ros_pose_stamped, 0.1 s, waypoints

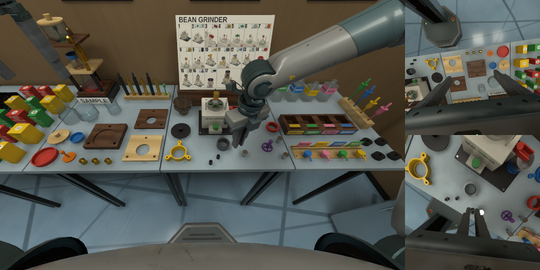R 441 -135 94, 0 0 -100, 42 -91 0, 14. L 478 408 352, 0 0 -100, 0 100 0, 128. Base. Camera 129 0 544, 61 -1 -79, -1 -100 0
right_pose: {position: {x: 0.4413, y: -0.1353, z: 0.0939}, orientation: {x: 0.977, y: 0.213, z: 0.000, w: 0.001}}
right_gripper: {position: 0.0140}
left_pose: {position: {x: 0.4778, y: 0.4077, z: 0.3516}, orientation: {x: 0.001, y: -1.000, z: 0.001, w: 0.000}}
left_gripper: {position: 0.1280}
base: {forward: 0.0000, left: 0.0000, turn_left: 0.000}

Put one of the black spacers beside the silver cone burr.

right_pose: {position: {x: 0.5414, y: -0.1267, z: 0.1539}, orientation: {x: 0.920, y: 0.392, z: -0.001, w: -0.001}}
right_gripper: {position: 0.0116}
left_pose: {position: {x: 0.4785, y: 0.4074, z: 0.3514}, orientation: {x: 0.001, y: -1.000, z: 0.000, w: 0.000}}
base: {forward: -0.0001, left: 0.0001, turn_left: 0.000}
